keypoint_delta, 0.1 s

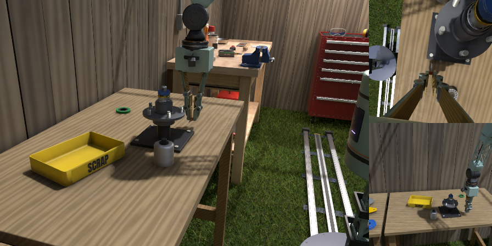R 42 406 1151, 0 100 0, -96 1 29, 10. Base. Camera 460, 1 36 93, 100 -3 0

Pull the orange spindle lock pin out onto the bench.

R502524500489499504508499498 B500500500
